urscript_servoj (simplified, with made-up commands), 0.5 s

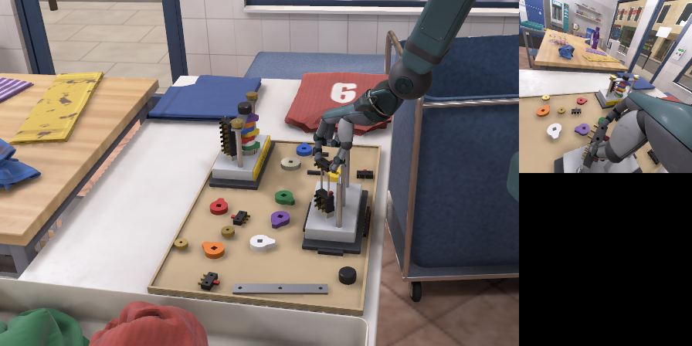R joints 58 18 140 -21 37, 328 -366 172, 41 3 -91, 6 -100 0, 21, tips 16 21 124, 15 70 125, 7 44 65. Torso joints 695. Base. Camera 932 547 805, -38 -77 -52, -88 48 -5
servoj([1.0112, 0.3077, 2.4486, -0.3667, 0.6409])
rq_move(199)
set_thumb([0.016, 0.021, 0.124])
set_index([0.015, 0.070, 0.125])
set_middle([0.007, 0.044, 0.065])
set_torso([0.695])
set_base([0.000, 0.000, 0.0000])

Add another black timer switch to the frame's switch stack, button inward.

servoj([1.0107, 0.3579, 2.4498, -0.4293, 0.6048])
rq_move(238)
set_thumb([0.016, 0.026, 0.124])
set_index([0.016, 0.064, 0.125])
set_middle([0.007, 0.045, 0.067])
set_base([0.000, 0.000, -0.0003])
